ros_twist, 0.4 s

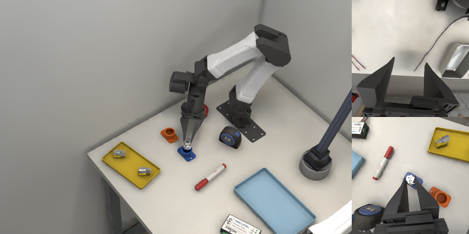R 299 -305 71, 51 43 -75, 65 -76 1, 21. L 398 300 125, 0 4 -100, 9 100 4, 75. Camera 1090 588 1591, -41 -50 -76, -79 61 3

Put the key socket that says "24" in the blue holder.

right_twist: {linear: {x: 0.002, y: -0.002, z: -0.021}, angular: {x: 0.00, y: 0.00, z: -0.01}}
right_gripper: {position: 0.011}
left_twist: {linear: {x: 0.000, y: 0.000, z: 0.000}, angular: {x: 0.00, y: 0.00, z: 0.00}}
left_gripper: {position: 0.075}
